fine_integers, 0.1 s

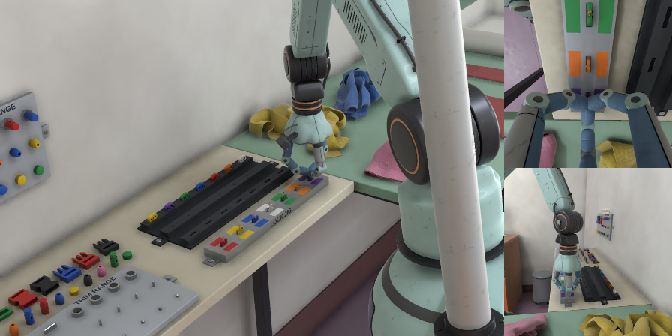R 297 -401 27, 0 0 -100, 69 -72 0, 0, tips 0 -7 131, 5 3 132, -6 3 131. Base. Camera -176 1067 855, 34 -82 -46, -94 -34 -7
29714,-40136,2727,29108,11700,5,0,0,-721,13124,548,296,13177,-600,324,13125,0,0,0

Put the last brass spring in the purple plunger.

29708,-40131,2727,29110,11700,5,31,0,-775,13123,601,346,13178,-649,373,13123,-5,-2,0
